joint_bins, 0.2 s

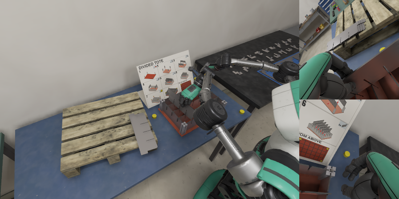R joints 112 64 -91 102 -117 85 -108, 586 -325 148, -6 3 -100, 84 -54 -7, 14, tips 15 33 124, 24 61 126, 6 61 125, -10 40 66, -21 39 60. L joints 123 -9 -110 60 92 -115 137, 551 -8 157, -1 11 -99, -20 -97 -11, 0, tips 15 -40 124, 23 -53 125, 5 -53 125, -10 -43 56, -22 -41 51. Torso joints 165. Base. Camera 229 573 858, 50 -48 -72, -69 -72 -1

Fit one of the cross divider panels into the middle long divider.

128 128 128 128 128 128 128 36 128 128 128 128 128 128 128 128 128 128 128 128 128 128 128 124 133 130 136 123 132 131 0 128 128 128 128 128 128 128 128 128 128 128 128 128 128 128 128 128 128 128
